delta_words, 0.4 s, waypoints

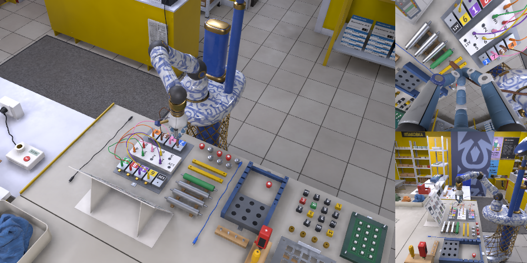R -41 1264 1170, -1 100 3, 11 -3 99, 0, tips 0 -4 147, 6 5 148, -7 4 148. Base. Camera 2382, 3 72 69, 100 -4 0

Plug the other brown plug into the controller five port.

R right 25 down 92 away 51 tipaway 21 ccw 10 open 7t500513493i483489488m517490489
